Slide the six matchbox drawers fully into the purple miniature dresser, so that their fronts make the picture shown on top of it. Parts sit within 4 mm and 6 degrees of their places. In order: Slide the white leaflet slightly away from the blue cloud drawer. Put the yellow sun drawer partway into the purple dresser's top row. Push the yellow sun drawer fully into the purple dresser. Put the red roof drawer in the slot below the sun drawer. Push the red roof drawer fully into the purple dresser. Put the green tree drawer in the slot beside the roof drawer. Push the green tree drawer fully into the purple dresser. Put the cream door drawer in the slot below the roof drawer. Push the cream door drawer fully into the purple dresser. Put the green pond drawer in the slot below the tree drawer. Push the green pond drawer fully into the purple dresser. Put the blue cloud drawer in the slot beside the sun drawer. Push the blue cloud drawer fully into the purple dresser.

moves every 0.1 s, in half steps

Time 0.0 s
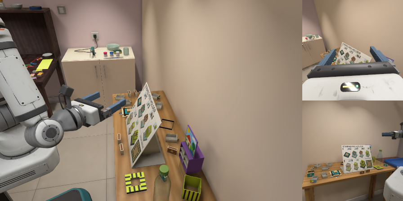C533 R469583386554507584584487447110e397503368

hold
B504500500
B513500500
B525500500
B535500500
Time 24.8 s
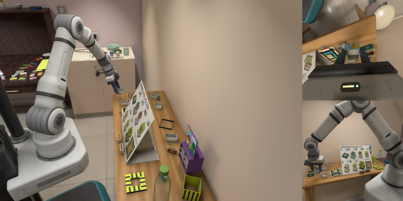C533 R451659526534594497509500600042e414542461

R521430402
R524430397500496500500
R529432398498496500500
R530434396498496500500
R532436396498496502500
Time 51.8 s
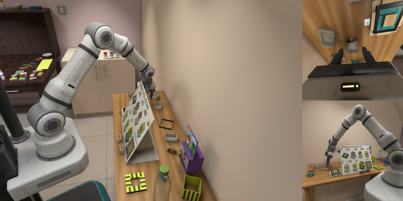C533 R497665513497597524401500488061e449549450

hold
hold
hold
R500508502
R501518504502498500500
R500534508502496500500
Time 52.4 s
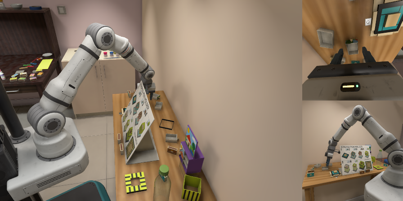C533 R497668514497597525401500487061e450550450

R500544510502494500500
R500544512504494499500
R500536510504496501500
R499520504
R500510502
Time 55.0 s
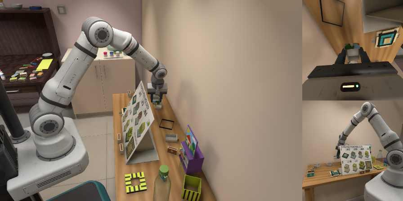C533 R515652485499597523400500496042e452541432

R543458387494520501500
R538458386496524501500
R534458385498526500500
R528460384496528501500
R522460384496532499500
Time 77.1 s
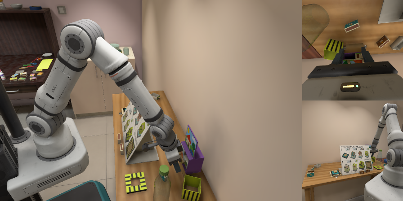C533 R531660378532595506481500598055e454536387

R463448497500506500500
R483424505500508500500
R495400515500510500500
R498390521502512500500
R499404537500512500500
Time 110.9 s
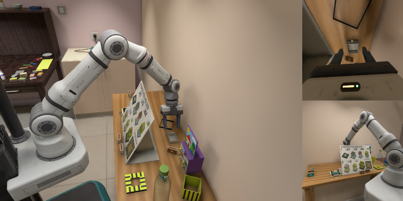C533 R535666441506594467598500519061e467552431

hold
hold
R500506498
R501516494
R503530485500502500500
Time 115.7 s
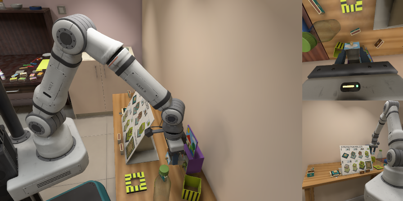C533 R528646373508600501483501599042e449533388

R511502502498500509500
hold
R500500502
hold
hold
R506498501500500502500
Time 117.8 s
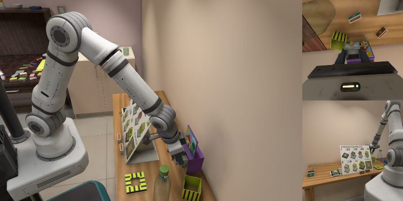C533 R534646374536593507483500598041e446531387

R517498505
R517498505
R513498504500500500514
R509498502
hold
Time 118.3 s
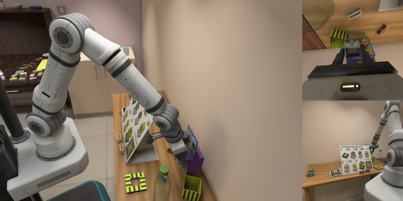C533 R537646375536593506483500599055e447532388

hold
hold
hold
R475502495498500502500
R449504490499500506500
R438502488500498508500
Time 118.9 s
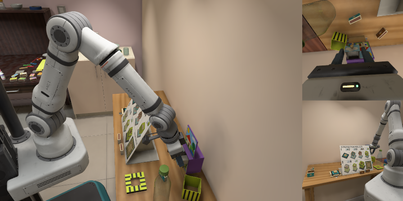C533 R533647374535594506483500598055e445531388

R442504493498498509500
R451504512
R463502530
R482500534
R502500528
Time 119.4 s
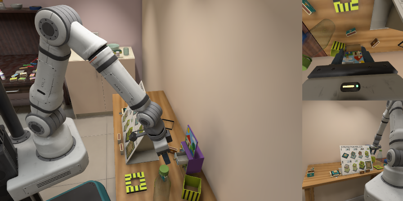C533 R520647378531595505482500598055e438527390

R529500521
R548500515
R557502511
R563498510
R555500509
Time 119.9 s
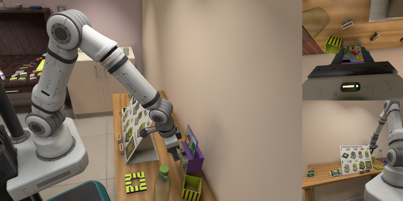C533 R531648382530595505483500598055e446531391

R540500506
R523498504
R521494502
hold
hold
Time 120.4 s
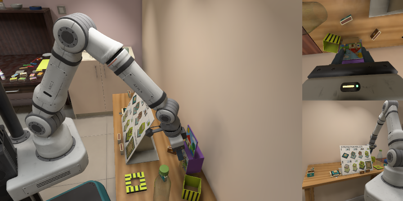C533 R534648383528596505484500599055e449533391

R508494498
R495490493
R471480485
R445466478501496496540
R444444476501498496540
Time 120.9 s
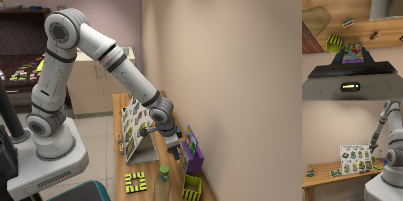C533 R528644380530595506482500598055e441529391

R457426478501500496540
R466428482499500496540
R475440487500498498540
R484462491500500498537
R493478493
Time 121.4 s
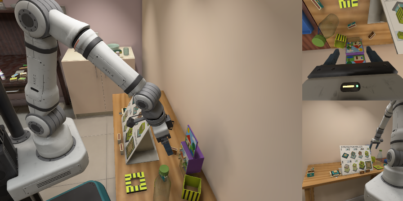C533 R519628376534594506482500598091e425523392

R495490497
R498494498
R500498500
hold
hold
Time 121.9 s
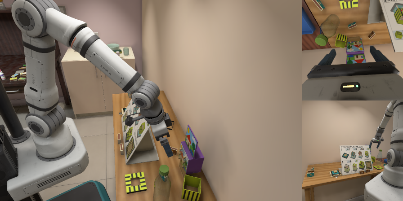C533 R519626375534594506482501598110e424522392

hold
hold
hold
hold
hold
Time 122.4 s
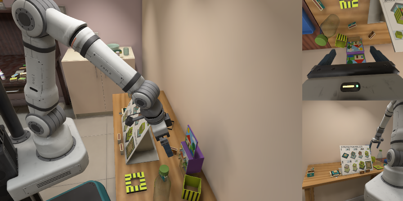C533 R519626375534594506482501598110e424522392

done
